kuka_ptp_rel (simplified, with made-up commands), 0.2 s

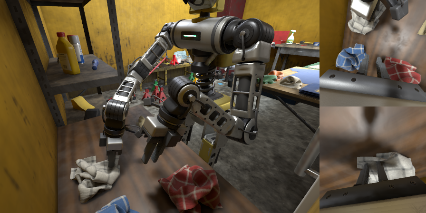R joints 56 -13 -71 45 36 -77 69, 522 75 838, 24 -4 -97, 22 98 2, 22. L joints 11 15 -1 121 22 -106 104, 438 234 946, 41 -12 -90, -91 -5 -41, 22. Torso joints 484. Base. Camera 572 517 1269, -46 -76 -46, -85 52 -2

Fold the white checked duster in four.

R: PTP_REL {A1 0.09, A2 -0.35, A3 -0.19, A4 -0.49, A5 -0.18, A6 0.00, A7 0.00}
R: GRIP(17.6)
